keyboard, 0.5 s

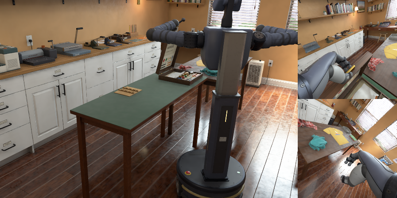R 887 407 2294, 2 98 17, 11 -18 98, 39, tips 15 20 124, 24 74 126, 7 74 125, -10 40 66, -21 39 59. L 236 359 2438, 31 86 41, 53 20 -83, 5, tips 16 -34 124, 24 -57 125, 6 -52 124, -10 -43 56, -22 -41 51. Base. Camera 1510, 1 37 93, 100 -3 0

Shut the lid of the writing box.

R> x1 L> d52 f19 s31 i3 e2 j8 x5
